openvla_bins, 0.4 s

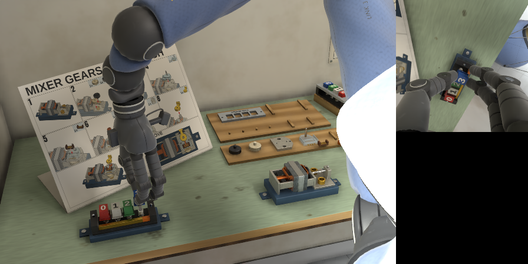R -119 119 957, 6 88 47, 55 36 -75, 19, tips 0 -20 177, 15 24 178, -15 18 180. Base. Camera 662, -5 -87 -50

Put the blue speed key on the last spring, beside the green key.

128 135 133 123 129 127 6 128 128 128 128 128 128 128 128 128 128 128 128
